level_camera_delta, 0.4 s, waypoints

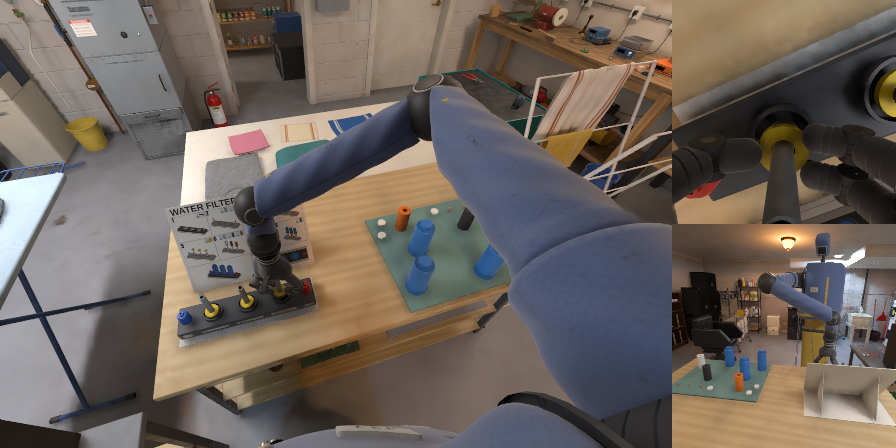R -178 802 438, 0 100 0, -98 0 19, 28, tips 0 -28 159, 15 22 160, -15 23 161. Head -9 48. Camera 878, 0 74 67, 100 0 0

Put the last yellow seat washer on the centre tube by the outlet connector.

R500515499500500500485t500503499i500498499m500496499 E500500
